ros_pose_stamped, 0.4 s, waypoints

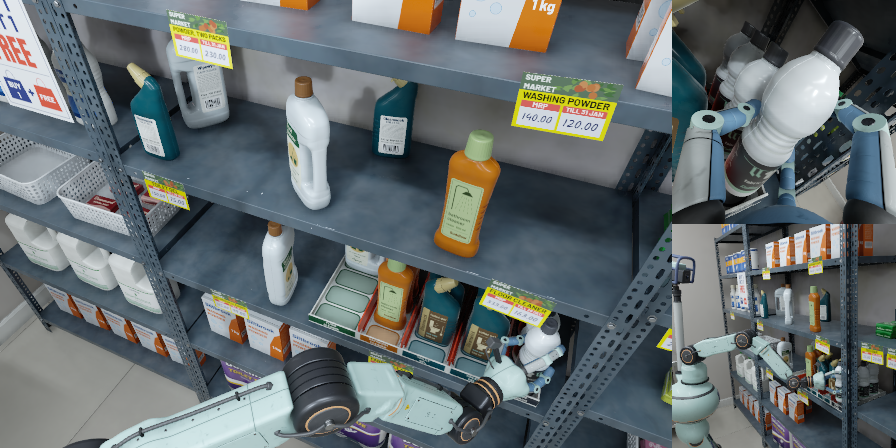R 616 -603 159, 86 -51 2, -51 -86 5, 76, tips 0 -36 147, 39 32 147, -41 31 147. Base. Camera -78 -441 1071, 66 30 -69, 42 -91 0
pose: {position: {x: 0.6160, y: -0.6026, z: 0.1588}, orientation: {x: 0.680, y: -0.169, z: 0.684, w: 0.204}}
gripper: {position: 0.0760}
thumb: {thumb_x: 0.0000, thumb_y: -0.0358, thumb_z: 0.1473}
index: {index_x: 0.0395, index_y: 0.0320, index_z: 0.1473}
middle: {middle_x: -0.0408, middle_y: 0.0312, middle_z: 0.1474}
base: {forward: 0.0000, left: 0.0000, turn_left: 0.000}

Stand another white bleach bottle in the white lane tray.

pose: {position: {x: 0.6164, y: -0.6035, z: 0.1519}, orientation: {x: 0.679, y: -0.172, z: 0.683, w: 0.207}}
gripper: {position: 0.0612}
thumb: {thumb_x: 0.0000, thumb_y: -0.0079, thumb_z: 0.1370}
index: {index_x: 0.0311, index_y: 0.0153, index_z: 0.1462}
middle: {middle_x: -0.0292, middle_y: 0.0151, middle_z: 0.1459}
base: {forward: -0.0001, left: 0.0000, turn_left: 0.000}
